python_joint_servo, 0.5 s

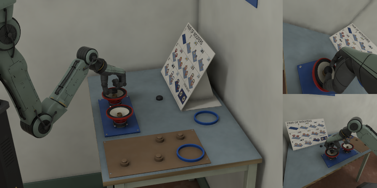R joints 16 6 122 -6 -88 0, 563 -148 75, 2 -9 -100, 94 -34 5, 14, tips 23 31 129, 24 76 131, 8 53 83, -13 50 73. Torso joints 590. Base. Camera -947 -1022 999, 79 39 -48, 42 -91 -5
arm.servo_j([0.286, 0.100, 2.133, -0.098, -1.540, -0.001])
arm.gripper.move(0.014)
arm.move_thumb(0.023, 0.031, 0.129)
arm.move_index(0.024, 0.076, 0.131)
arm.move_middle(0.008, 0.053, 0.083)
arm.move_ring(-0.013, 0.050, 0.073)
torso.move(0.590)
base.move(0.000, 0.000, 0.000)

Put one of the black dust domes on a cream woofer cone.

arm.servo_j([0.215, 0.071, 2.123, -0.232, -1.479, 0.000])
arm.gripper.move(0.012)
arm.move_thumb(0.022, 0.032, 0.129)
arm.move_index(0.024, 0.073, 0.129)
